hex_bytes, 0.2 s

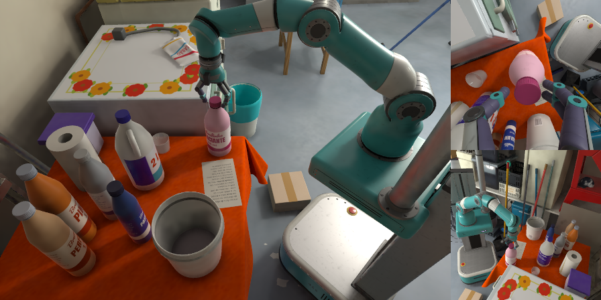R -60 548 695, 1 100 -1, 95 -1 -31, 48, tips 0 -32 122, 10 31 123, -10 30 123. Camera 1462, -4 74 67, 100 5 0

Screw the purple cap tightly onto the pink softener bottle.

80481C73D8278057E461A80079080C80086F7FF80086F80C
